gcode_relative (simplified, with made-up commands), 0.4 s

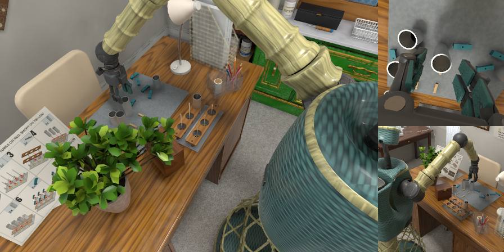R 853 -291 152, 0 0 -100, -21 -98 0, 58. Base. Camera 296 335 942, 21 -56 -80, -95 -32 -3

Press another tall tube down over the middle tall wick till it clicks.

G91 G1 X-0.8 Y-0.7 Z-12.4
